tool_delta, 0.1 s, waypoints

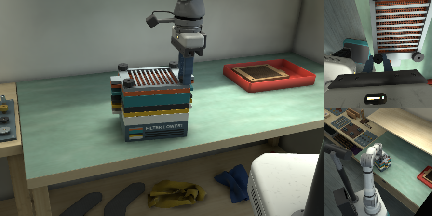R 67 330 841, 0 100 0, -26 1 97, 26. Camera 1302, 1 45 90, 100 -3 0

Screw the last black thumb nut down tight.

R500500498500500513474
